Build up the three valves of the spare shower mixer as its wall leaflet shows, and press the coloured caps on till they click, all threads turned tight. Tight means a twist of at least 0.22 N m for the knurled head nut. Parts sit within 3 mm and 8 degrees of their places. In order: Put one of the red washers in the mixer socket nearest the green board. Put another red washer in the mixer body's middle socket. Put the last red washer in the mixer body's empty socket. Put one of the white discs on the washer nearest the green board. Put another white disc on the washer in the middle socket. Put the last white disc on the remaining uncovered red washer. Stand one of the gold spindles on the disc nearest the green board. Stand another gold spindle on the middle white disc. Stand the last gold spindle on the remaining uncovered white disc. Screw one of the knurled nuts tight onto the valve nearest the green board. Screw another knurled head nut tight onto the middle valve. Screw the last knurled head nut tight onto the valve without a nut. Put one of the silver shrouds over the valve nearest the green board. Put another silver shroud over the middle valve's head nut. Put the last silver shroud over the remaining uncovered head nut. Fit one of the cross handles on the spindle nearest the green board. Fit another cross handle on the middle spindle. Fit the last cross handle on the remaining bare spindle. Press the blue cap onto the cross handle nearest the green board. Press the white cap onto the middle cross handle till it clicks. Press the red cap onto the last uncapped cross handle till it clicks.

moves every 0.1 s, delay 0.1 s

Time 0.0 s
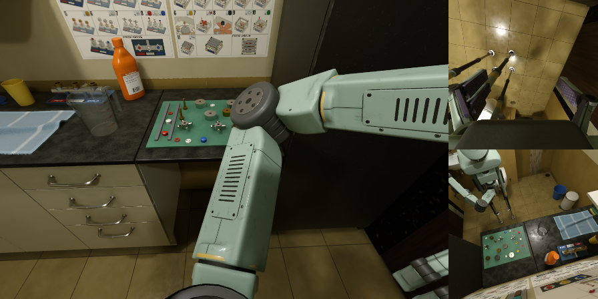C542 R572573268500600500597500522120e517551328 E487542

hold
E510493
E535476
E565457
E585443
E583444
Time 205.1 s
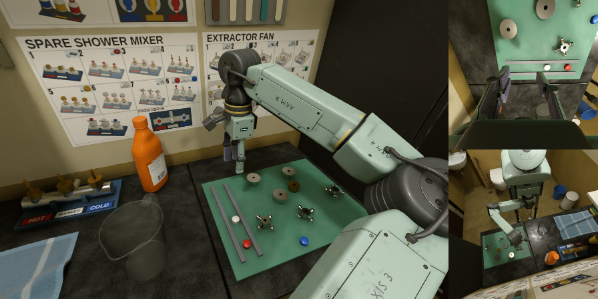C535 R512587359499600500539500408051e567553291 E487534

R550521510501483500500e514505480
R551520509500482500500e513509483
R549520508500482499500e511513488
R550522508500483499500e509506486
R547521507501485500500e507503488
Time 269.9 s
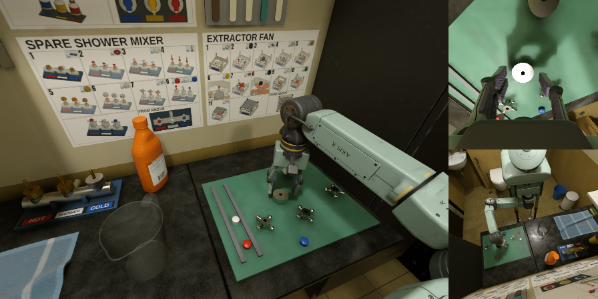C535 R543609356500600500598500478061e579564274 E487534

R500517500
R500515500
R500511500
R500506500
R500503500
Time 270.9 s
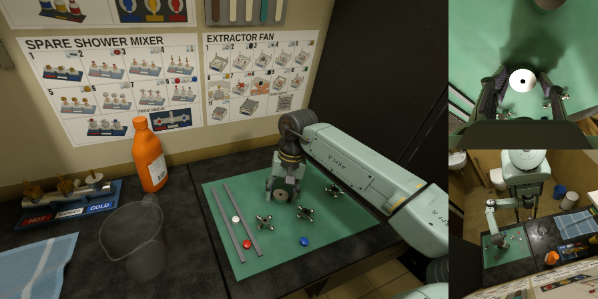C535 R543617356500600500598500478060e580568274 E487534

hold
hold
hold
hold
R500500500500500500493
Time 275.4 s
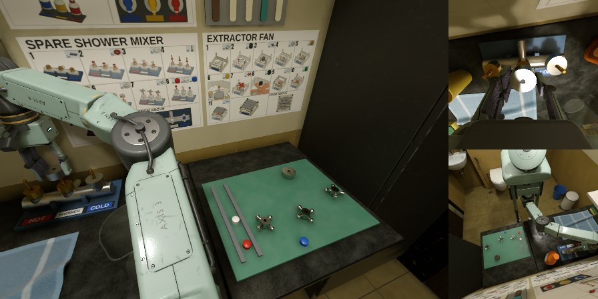C535 R382589352500600500598500521045e465550323 E487534

hold
hold
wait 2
R500504501
R500507501
R500509501
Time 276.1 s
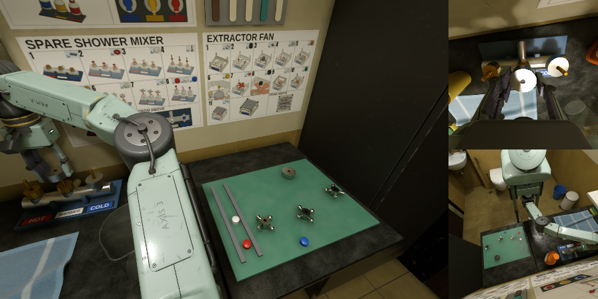C535 R382591352500600500598500521045e466551323 E487534

R500509500
R500512500
R500515500
R501517500
R500516500
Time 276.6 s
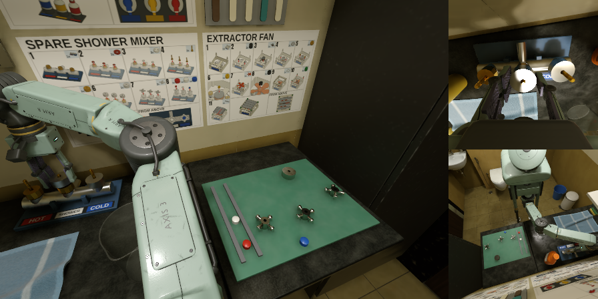C535 R382597352500600500598500520045e467554325 E487534

R500513500
R500508500
R500503500
hold
hold
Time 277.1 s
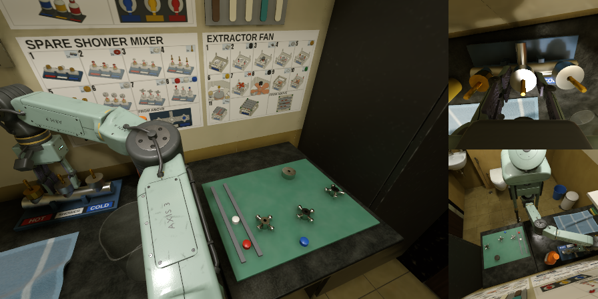C535 R382602352500600500598500520045e468555326 E487534

R500501500500500500513
hold
hold
hold
hold
hold
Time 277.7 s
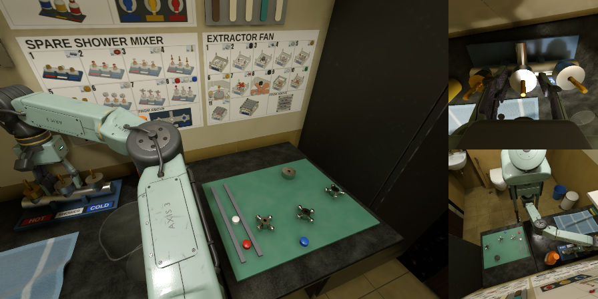C535 R382602352500600500598500520058e468555326 E487534

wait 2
R500494500
R500486500
R501474500
R504465499
R515467498
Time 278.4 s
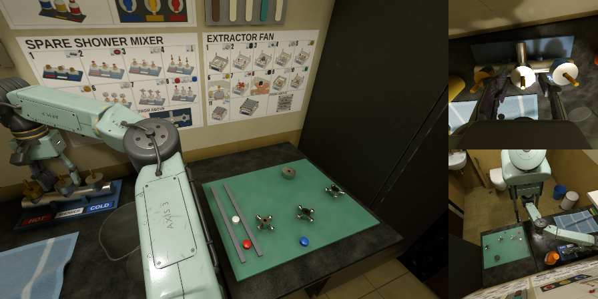C535 R383594352500600500598500520058e467551324 E487534

R529475496500500500503e528482501
R543483496e544483504
R551486495
R555488495
R556489496
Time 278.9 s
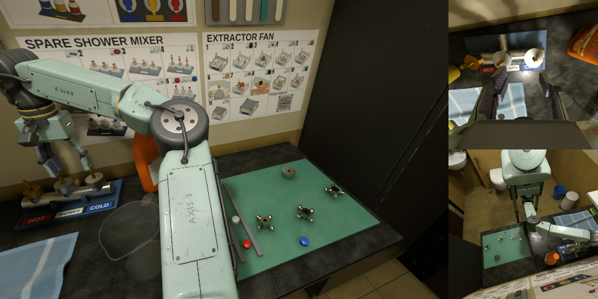C535 R399583350500600500598500520061e484544325 E487534

R555491497
R555493498
R555494499
R557496500499501499500
R558498501499502499500e549500485
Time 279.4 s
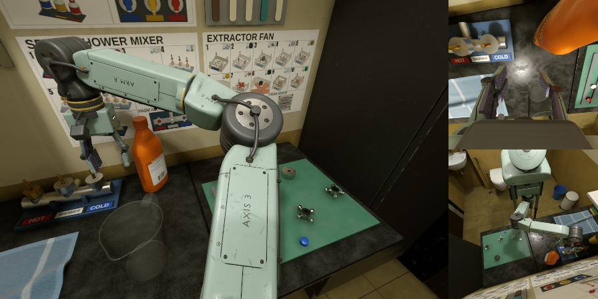C535 R429579349499600501598501520061e513541323 E487534

R556499503499504499500
R556500505500505499500
R556503506500506499500
R556506508499507500500
R554507510499507500500
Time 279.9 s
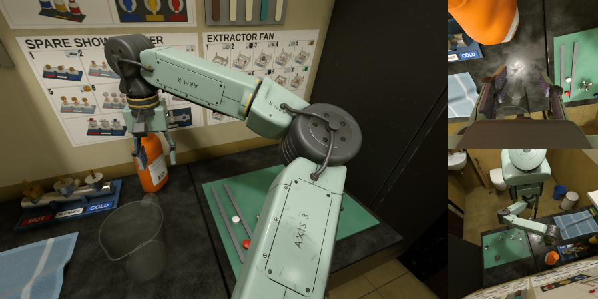C535 R462579351500600501599500512061e542545312 E487534

R553510512500506499500e532509480
R553512513500506499500e529509480
R553514515499507499500
R552515516500507500500
R550516516500506500500
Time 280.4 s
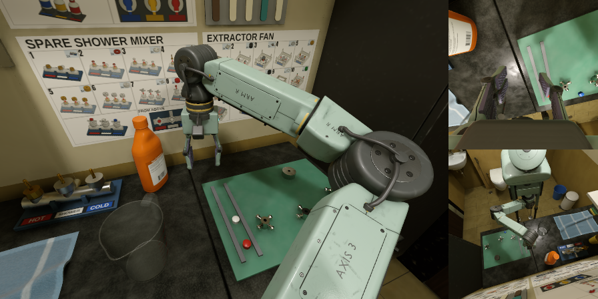C535 R490585359500600500600500499061e558551302 E487534

R551516517500506499500
R551516517500507499500
R549515517500507499500
R550515517500509499500
R550515517500512500500
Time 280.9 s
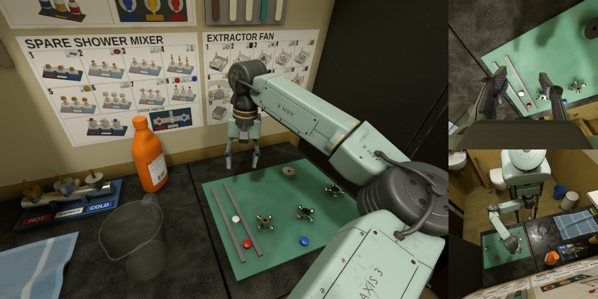C535 R517593368500600499599500487061e566558295 E487534

R551515519501515500500
R550515519501516499500
R549515519501516499500
R547514520500515499500
R541514518500512499500
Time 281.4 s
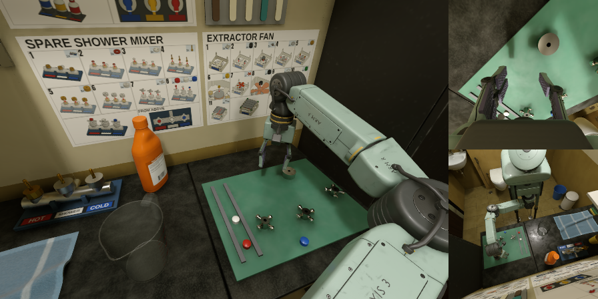C535 R542600377500600500593500463061e569562293 E487534

R532513515501508499500
R522513510
R511510505
R503506502
hold
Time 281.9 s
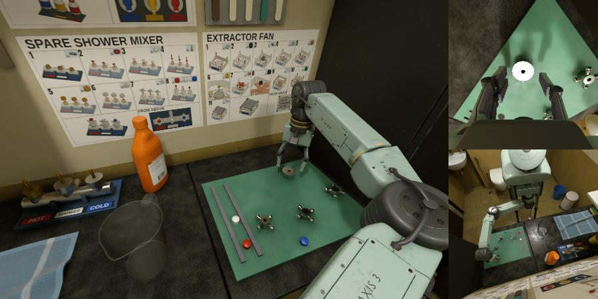C535 R558608383500600500587500451061e568565296 E487534

R499500501500500500500
hold
hold
R500500500
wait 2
R500503500
R500507500
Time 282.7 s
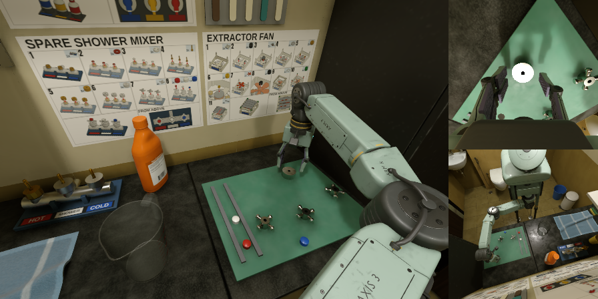C535 R558608384500600500587500451061e568565296 E487534

R500513500
R500516500
R500514500
R500510500
R500506500
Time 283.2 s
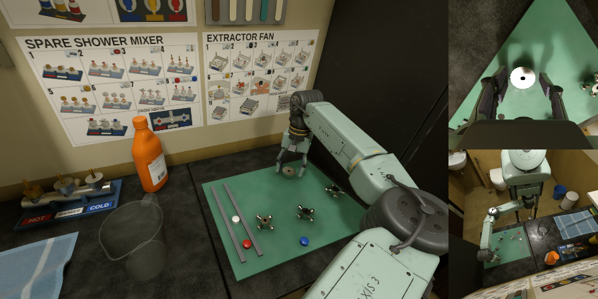C535 R557614384500600500587500451061e569568295 E487534

hold
R500501500
R500500500500500500478
hold
hold
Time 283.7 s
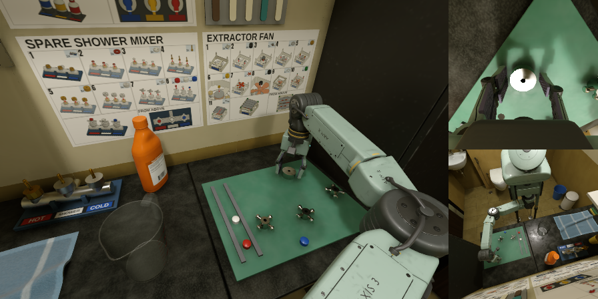C535 R557616384500600500587500451058e569569295 E487534

hold
hold
hold
hold
R500500500500500500493
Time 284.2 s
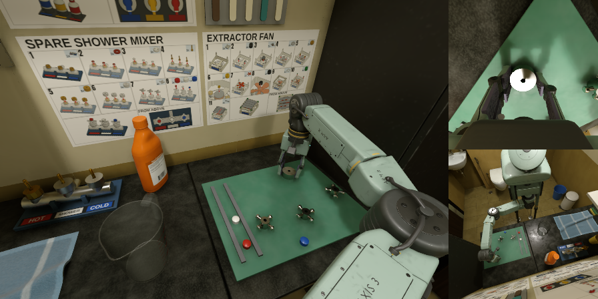C535 R557616384500600500587500451045e569569295 E487534

R500500500500500500504
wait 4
R500494500
R498486499
R491475497
R482467494
R470465490500499500500
